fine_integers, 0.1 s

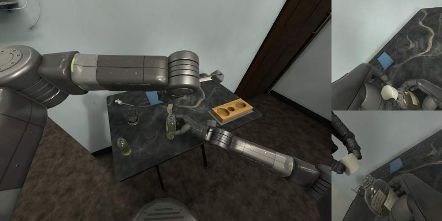R 478 -45 68, 0 95 -31, 100 1 2, 61, tips 16 9 124, 21 84 125, 4 86 126, -13 87 122, -28 81 109. L 479 -48 198, 0 0 -100, -99 -17 0, 25, tips 15 -25 124, 24 -64 126, 6 -65 125, -10 -42 56, -22 -41 51. Base. Head -3 37. Camera 165 -7 508, 69 -4 -72, -5 -100 1
47779,-4523,6788,-14230,-14645,-10531,6139,1619,897,12423,2115,8447,12532,418,8626,12561,-1254,8680,12198,-2768,8133,10910,47895,-4831,19787,23999,-20270,-48,2473,1518,-2490,12450,2357,-6397,12594,556,-6530,12528,-1046,-4200,5640,-2190,-4116,5116,0,0,0,-475,6374

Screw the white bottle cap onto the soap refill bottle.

47795,-4484,6691,-14277,-14629,-10480,4668,1643,3603,12042,2101,6935,12435,411,7722,12448,-1248,8320,12194,-2763,8120,10911,48045,-4869,18637,24019,-20295,-6,1027,1745,-4670,11841,2195,-5309,12252,541,-5466,12133,-1021,-4179,5661,-2117,-4040,5163,-11,19,1,-477,6373
